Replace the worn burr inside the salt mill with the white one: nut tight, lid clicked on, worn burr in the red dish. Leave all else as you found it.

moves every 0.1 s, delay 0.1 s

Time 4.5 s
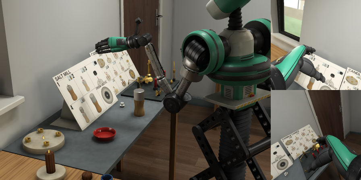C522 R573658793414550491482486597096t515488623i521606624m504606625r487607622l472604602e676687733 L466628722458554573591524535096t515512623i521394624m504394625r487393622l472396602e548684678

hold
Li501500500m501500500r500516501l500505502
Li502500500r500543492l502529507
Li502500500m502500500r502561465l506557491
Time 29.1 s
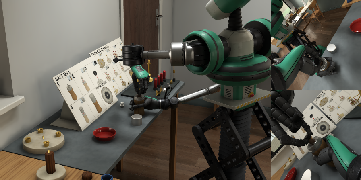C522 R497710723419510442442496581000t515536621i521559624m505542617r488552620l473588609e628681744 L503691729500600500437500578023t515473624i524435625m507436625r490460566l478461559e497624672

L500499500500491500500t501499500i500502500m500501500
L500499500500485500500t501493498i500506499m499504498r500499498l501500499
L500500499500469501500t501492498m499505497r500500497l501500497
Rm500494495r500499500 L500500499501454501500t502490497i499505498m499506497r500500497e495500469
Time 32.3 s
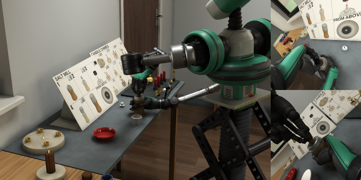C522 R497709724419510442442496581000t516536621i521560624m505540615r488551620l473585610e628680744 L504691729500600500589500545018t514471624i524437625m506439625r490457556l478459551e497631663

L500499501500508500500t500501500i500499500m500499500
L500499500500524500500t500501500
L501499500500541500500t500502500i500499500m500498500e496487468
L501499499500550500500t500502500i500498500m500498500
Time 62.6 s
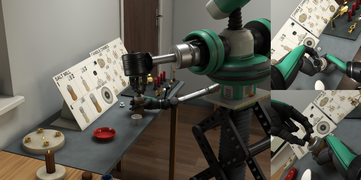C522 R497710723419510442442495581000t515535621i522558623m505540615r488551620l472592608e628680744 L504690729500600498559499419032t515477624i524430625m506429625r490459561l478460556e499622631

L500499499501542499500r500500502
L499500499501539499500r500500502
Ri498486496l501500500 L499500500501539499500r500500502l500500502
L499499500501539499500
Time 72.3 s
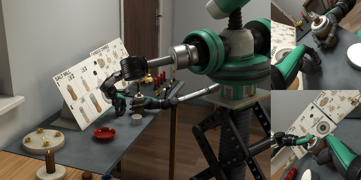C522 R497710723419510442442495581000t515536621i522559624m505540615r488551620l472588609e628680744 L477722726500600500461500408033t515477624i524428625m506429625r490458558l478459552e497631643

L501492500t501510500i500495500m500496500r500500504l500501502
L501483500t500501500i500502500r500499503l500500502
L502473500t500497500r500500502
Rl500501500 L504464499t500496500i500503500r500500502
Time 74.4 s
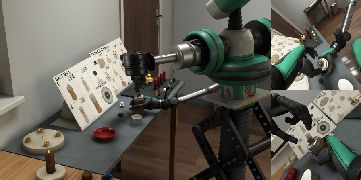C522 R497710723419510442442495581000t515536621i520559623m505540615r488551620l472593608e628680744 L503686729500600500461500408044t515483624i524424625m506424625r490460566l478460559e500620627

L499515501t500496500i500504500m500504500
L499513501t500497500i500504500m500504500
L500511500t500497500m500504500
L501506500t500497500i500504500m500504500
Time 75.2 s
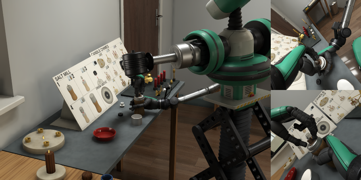C522 R497710723419510442442495581000t515536621i520559623m505540615r488551620l472593608e628680744 L503694729500600500461500408025t515475624i524434625m506435625r490460566l478460559e499621629

Lt500497500i500504500m500504500
Lt500496500m501504500
Li500504500m501504500
Lt500496500i500504500m500504500
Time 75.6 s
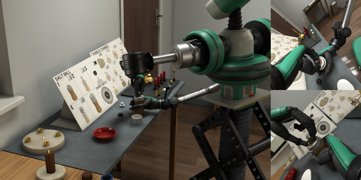C522 R497710723419510442442495581000t515536621i520558623m505540615r488551620l472593608e628680744 L502694729500600500461500408017t515471624i524438625m506440625r490460566l478460559e499621629

Lt500496500i500504500m500505500
Li500504500m500505500
Lt500501500i500501500m500501500
L501498500t500496499m500501499
L500496499t501491498i499502499m499503498r500500497l501500498
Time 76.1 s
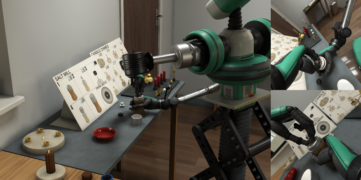C522 R497710723419510442442495581000t515536621i520558623m505540615r488551620l472593608e627680744 L502694729500600500461500408011t515469624i524442625m507444626r490460566l478460559e499621629

L500492499t501488496i499504498m499505497
L500488499t501490497i499505498r500500497l501500497
L500485500t500490497i499507498m500506498r500500497
L500484500l501500498
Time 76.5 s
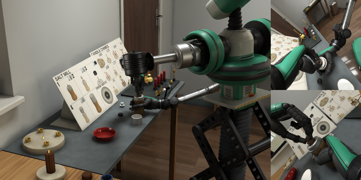C522 R497710723419510442442495581000t515536621i520558623m505540615r488551620l472593608e628680744 L502691729500600500461500408008t516466624i524442625m506444625r490460563l479460557e500620628

L498480495500501501500r500500497l500500498
L493475488501501502500i498505498l500500498
L485476477502503503500r500499497l500500498
L478482465503504504500
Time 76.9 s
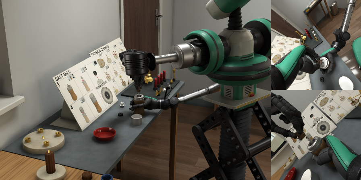C522 R497710723419510442442495581000t515536621i520558623m505540615r488551620l472593608e628680744 L501682727499600501460500408008t515466624i524443625m506445625r490460560l479460554e501619624

L474495458503505505500r500499498l500499498
L473510457503505505500
L473520459504505505500e518503475
Re501501500 L474524460504505505500r500499499l500499499e518505479
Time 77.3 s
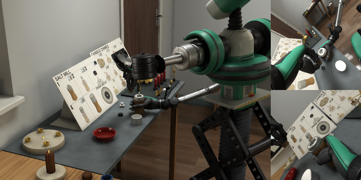C522 R497709723419510442442495581000t515536621i520558623m505540615r488551620l472593608e628680744 L490680710492599506454502411008t515466624i523442625m506445625r490459557l478459552e509618611

L475525460504506505500
L474525460504505505500
L475527459504505505500
L474525460504505505500
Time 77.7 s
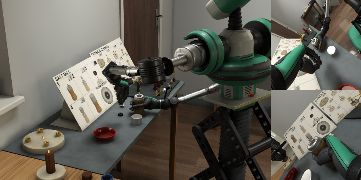C522 R497710723419510442442495581000t515536621i520558623m505540615r488551620l472593608e628680744 L479691693485598513448504415008t515466624i523442625m506445625r490458556l478458551e516620603

L474524459504505505500
Rr500498499l501502499 L474524459505505504500
L476520463504505504500
L480515470503504504500e500507503
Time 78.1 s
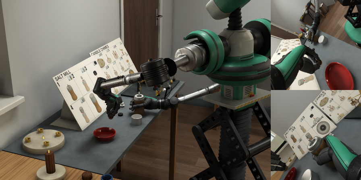C522 R497710723419510442442495581000t515536621i520558623m505540615r488551620l472593608e628680744 L468701675480596521441506419008t515466624i523442625m506445625r490458556l478458551e518621601

L487510480502502503500
hold
hold
hold
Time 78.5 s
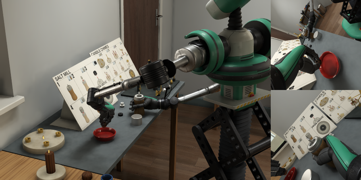C522 R497710723419510442442495581000t515536621i520558623m505540615r488551620l473594608e627680744 L462706666477594525438506422008t515466624i523442625m506445625r490458556l478458551e518623601

L500499500
hold
hold
L501501499
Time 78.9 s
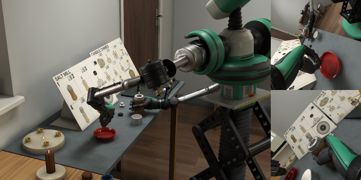C522 R497710723419510442442495581000t515536621i520558623m505540615r488551620l473594607e627680744 L462706666477594525438506422008t515466624i523442625m506445625r490458556l478458551e518623601

L501509495
L501518491
L501522492
L501520495
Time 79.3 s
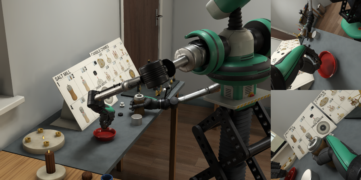C522 R497710723419510442442495581000t515536621i520558623m505540615r488551620l473594607e627680744 L462710664477594525438506422008t515466624i523442625m506445625r490458556l478458551e517623602

L501515497
L500509499
Rl500502499 L500504500
hold
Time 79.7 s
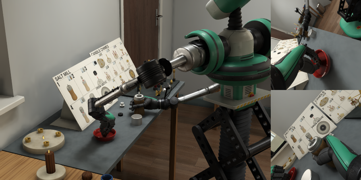C522 R497710723419510442442495581000t515536621i520558623m505540615r488551620l473594607e627680744 L462717663477594525438505422008t515466624i523442625m506445625r490458556l478458551e515623604

hold
hold
hold
Lt500495499i500503500m500503499
Lt501500500i500501500m500501500
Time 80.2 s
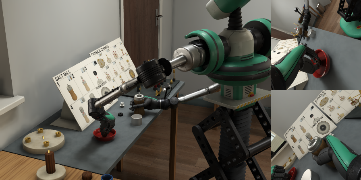C522 R497710723419510442442495581000t515536621i520558623m505540615r488551620l472594607e627680744 L462717663477594525438505422008t515466624i523442625m506445625r490458556l478458551e515623605

Lt500501500i500499500m500499500
Lt500501500i500498500m500498500
Lt500502500i500497500m500497500
Lt500502500i500497500m500497500
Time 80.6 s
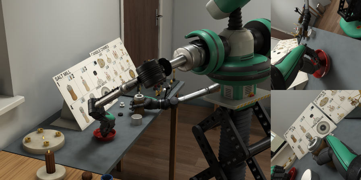C522 R497710723419510442442495581000t515536621i520558623m505540615r488551620l472594607e627680744 L462717663477594525438505422011t515468624i524441625m506443626r490458556l478458551e515623605

Lt500508500i500492500m500488500r500501504l500501503
Lt500511500i500488500m500485500
Lt500508500r500503504l501502506
Lr500501505
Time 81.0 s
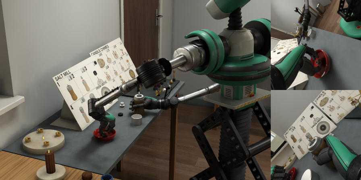C522 R497710723419510442442495581000t515536621i520558623m505540615r488551620l472594607e627680744 L462717663477594525438505422033t515478624i524430625m506429626r490459560l478460554e515623605

Ll500500503
Lr500499503l500500502
Lr500500502l500500502
hold
L500494500
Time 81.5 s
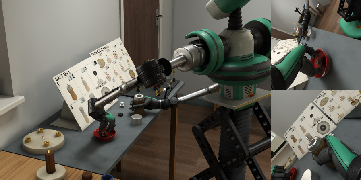C522 R497710723419510442442495581000t515536621i520558623m505540615r488551620l472594607e627680744 L462717663477594525438505422038t515480624i524427625m506426626r490460565l478461559e515623605

L500486500
L502479505
L504474515499500499500
L506475529498500497500
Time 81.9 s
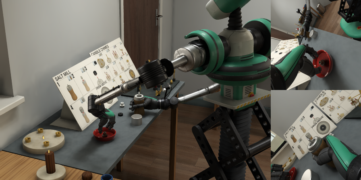C522 R497710723419510442442495581000t515536621i520558623m505540615r488551620l472595607e627680744 L462712664477594525438505422038t515480624i524427625m506426626r490460566l478461559e517623602

L508480542496500496500
L510486551495501496500
L511491554496501497500
L511496554496500497500
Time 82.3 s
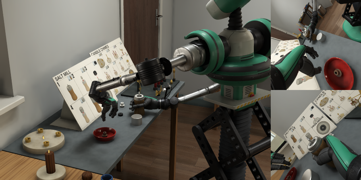C522 R497710723419510442442495581000t515536621i520558623m505540615r488551620l472595607e627680744 L465704680482596520438505422038t515480624i524427625m506426626r490460566l478461559e513621606

L511499554496500496500
L511500554496500496500
L511501554496500496500
L511501554496500497500
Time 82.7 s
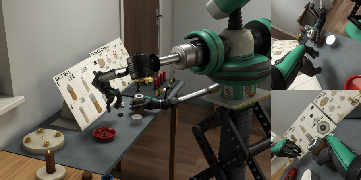C522 R497710723419510442442495581000t515536621i520558623m505540615r488551620l472595607e627680744 L470703703487598514438503422038t515480624i524427625m506426626r490460566l478461559e503620620

L511501554496500497500e484498546
L511503553496500497500e486498552
L511504554496499497500e491499552
L511507554496499496500
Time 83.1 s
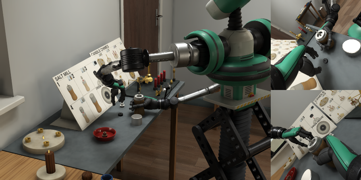C522 R497710723419510442442495581000t515536621i520558623m505540615r488551620l472595607e628680744 L475704727493599507438501422038t515480624i524427625m506426626r490460566l478461559e496620641

L511511553496500496500
L510512548497500497500
L508511539498500498500
L505508525499500499500
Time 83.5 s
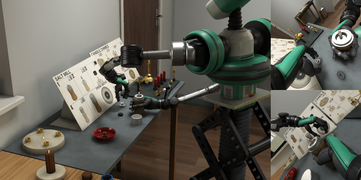C522 R497710723419510442442495581000t515536621i520558623m505540615r488551620l472595607e628680744 L479708749499600501438500421038t515480624i524427625m506426626r490460566l478461559e496624665

L503503511
L501500501500500500500
L500499499
hold
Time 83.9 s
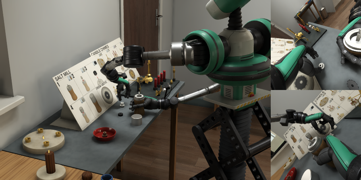C522 R497710723419510442442495581000t515536621i520558623m505540615r488551620l472595607e628680744 L481710756500600500438500421038t515480624i524427625m506426626r490460566l478461559e498627673

L500500500
hold
hold
hold
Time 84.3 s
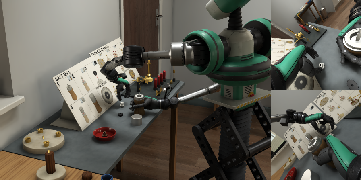C522 R497710723419510442442495581000t515536621i520558623m505540615r488551620l472595607e628680744 L480710756500600500438500421038t515480624i524427625m506426626r490460566l478461559e498627673

hold
L498508499e502510499
L495516499e504518503
L495521498
L496520500
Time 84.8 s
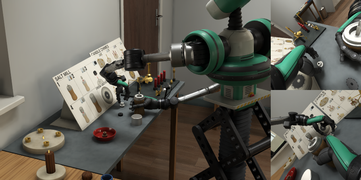C522 R497710723419510442442495581000t515536621i520558623m505540615r488551620l472595607e628680744 L479715755500600500438500421038t515480624i524427625m506426626r490460566l478461559e499631673

L498517500
Rt500528488i500485495m500497498r501497499l500502499 L500512500
L500508500
L500505500
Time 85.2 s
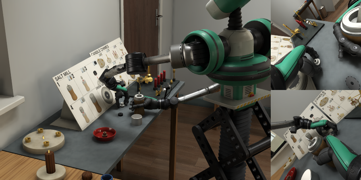C522 R497710723419510442442495581000t515536621i520558623m505540615r488550620l472595607e628680744 L478721755500600499438500421038t515480624i524427625m506426626r490460566l478461559e501636677

hold
hold
hold
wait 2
L500495497t500495500i500505500m500505500
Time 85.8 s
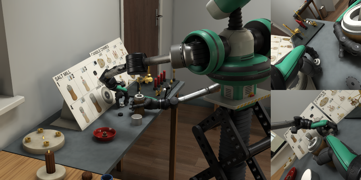C522 R497709723419510442442495581000t515536621i520558623m505540615r488550620l473595607e627680744 L478722755500600500438500421038t515480624i524427625m506427625r490460566l478461559e501637677

L500488496
L500488498t500496500i500505500m500505500
Lt500496500i500505500m500505500
Li500505500m500505500
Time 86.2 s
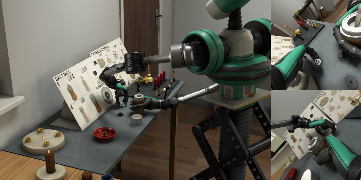C522 R497710723419510442442495581000t515536621i520558623m505540615r488550620l472595607e627680744 L478718755500600500438500421029t515475624i524432625m506432625r490460566l478461559e500634674

Lt500496500i500506500m500505500
Lt500496500i500506500m500505500
Lt500496500i500506500m500505500
Lt500496500i500506500m500505500
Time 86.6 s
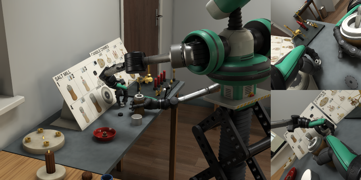C522 R497710723419510442442495581000t515536621i520558623m505540615r488550620l472595607e628680744 L478718755500600500438500421017t515471624i524439626m506438625r490460566l478461559e500634674

Lt499496500i500506500m500505500
Lt499496500i500506500m500506500
Lt500497499i499502499m500501499
Lt501493498i499503498m500502498r500499499l501500499
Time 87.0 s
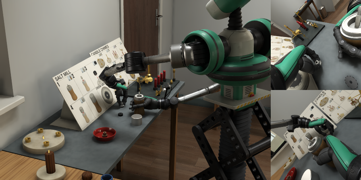C522 R497710723419510442442495581000t515536621i520558623m505540615r488550620l472596607e628680744 L478718755500600500438500421010t515468625i524445626m506443626r490460566l478461559e500634674

Lt501488496i498504498m500504497r500500497l501500497
L500499500i499505498m500505497
L500493500t501488497i499507498m499506498r500500497l501500497
L501484499500499500500t501489497r500500497
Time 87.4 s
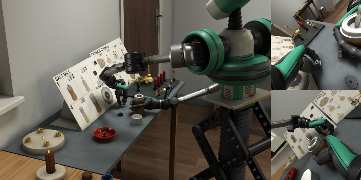C522 R497710723419510442442495581000t515536621i520558623m505540615r488550620l472596607e628680744 L478718754500600500438500421008t515467624i524445626m507443625r491460563l479461557e500634674

L503470496500494500500r500500497l500500498
L505457493500488501500m500506497r500500497l500500498
L507450491500485501500
L509450490500485500500r499499498l500499498e494468466
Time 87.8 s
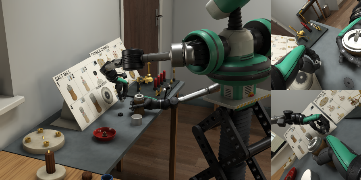C522 R497710723419510442442495581000t515536621i520558623m505540615r488550620l472596607e627680744 L479707753499600500446499416007t515467624i525446626m506443626r491460560l479461554e496627666

L511452488500484500500e498468465
L514455484499483500500
L521464475499483500500t502489497r500499499l500499499
L529476467499484499500
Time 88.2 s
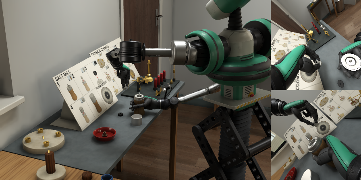C522 R497709724419510442442495581000t515536621i520558623m505540615r488550620l472596607e628680744 L484686748499600500467500406007t515467624i525446626m506444625r490460558l479459552e495614649

L533485464500484499500
L532493465500484500500r500499499l500499499
L527504472499486500500
L520512481499489499500
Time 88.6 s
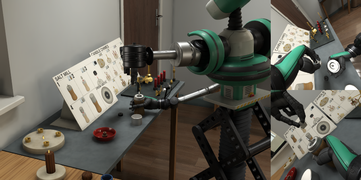C522 R497709723419510442442495581000t515536621i520558623m505540615r488550620l472596607e628680744 L497679734499600501491501400007t516467624i525446626m506444625r490459557l478458552e500614628

L511510490499494499500
L503504497
hold
L500500500
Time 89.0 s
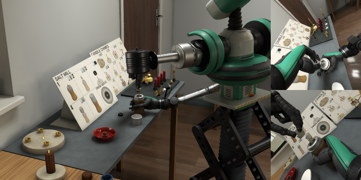C522 R497710723419510442442495581000t515536621i520558623m505540615r488550620l472596607e628680744 L502682728500600500501500400007t516467624i525446626m506444625r490458556l478458551e502617622

hold
hold
L502503500500503500500
L504506501500505500500
L503508501
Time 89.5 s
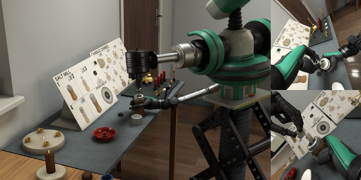C522 R497710723419510442442495581000t515536621i520558623m505540615r488550620l472596607e628680744 L503683728500600500499500400007t516467624i525446626m506444625r490458556l478458551e502617623

L501508501
L501509500
L501510500
L500510500
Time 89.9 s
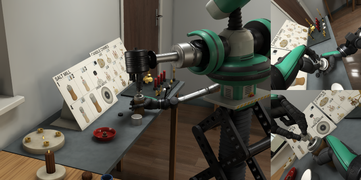C522 R497710723419510442442495581000t515536621i520558623m505540615r488550620l472596607e628680744 L503687729500600499497499400007t516467624i525446626m506444625r490458556l478458551e501617624

L500510500
L501509501
L501509500i497507497m500505498r500499499
L501507500
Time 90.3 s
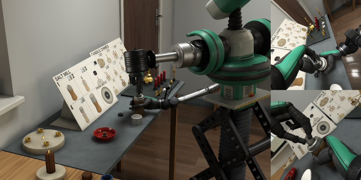C522 R497710723419510442442495581000t515536621i520558623m505540615r488550620l472596607e628680744 L503691729500600499497499400007t516467624i525446626m506444625r490458556l478458551e501617626

L501506500
hold
hold
hold
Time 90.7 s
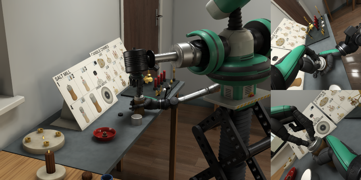C522 R497710723419510442442495581000t515536621i520558623m505540615r488550620l472596607e628680744 L503694729500600499497499400008t515467624i523446626m506444625r490457555l478458551e500617626

hold
L500501500
hold
hold
L500500500t501491497i499505498m500503499
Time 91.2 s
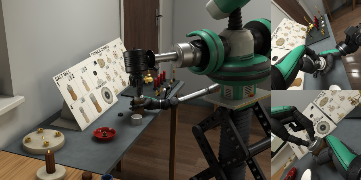C522 R497710723419510442442496581000t515536621i520558623m505540615r488550620l472596607e627680744 L503694729500600500497500400008t515467624i523446625m506444625r490457555l478458551e500617626

L500499500t500497499i500502499m500501499
Lt500501500i500499500m500499500
L500498499t500501500i500498500
Rt501528488r500497498 L500494499t500501500i500498500m500498500
